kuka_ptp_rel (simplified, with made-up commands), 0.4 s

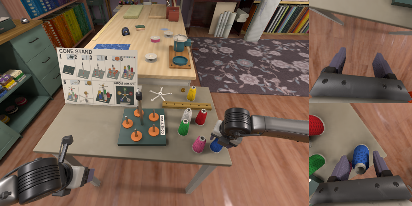R joints 91 76 -104 127 -109 83 -73, 403 -391 76, 12 -17 -98, -81 -59 0, 57. L joints 98 47 -110 127 69 -66 61, 455 165 99, 30 -12 -95, -41 -91 -1, 66. Torso joints 577. Base. Head -20 47. Camera 235 -27 606, 64 -23 -73, -34 -94 0

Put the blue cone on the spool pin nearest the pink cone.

R: GRIP(35.9)
